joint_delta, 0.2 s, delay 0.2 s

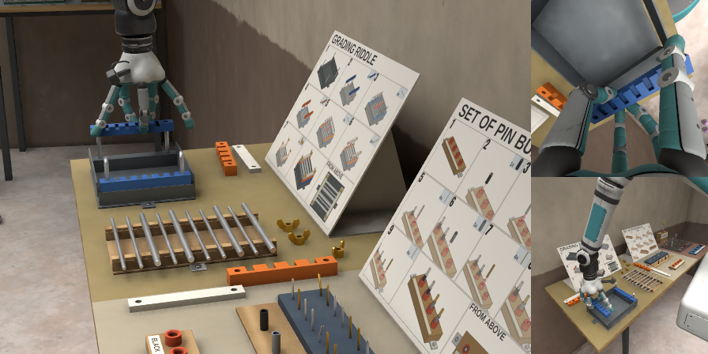R joints -16 47 107 0 25 -67, 541 137 93, 1 0 -100, 12 99 0, 21, tips 0 -19 146, 95 -31 143, 10 15 146, -10 15 146, -91 -29 145. Torso joints 861. Base. Camera 146 -1547 578, 34 88 -33, 93 -37 -1

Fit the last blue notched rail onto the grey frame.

R497489509486494516485t500520488i505498497m493484490r507485492l501500500 B500500500
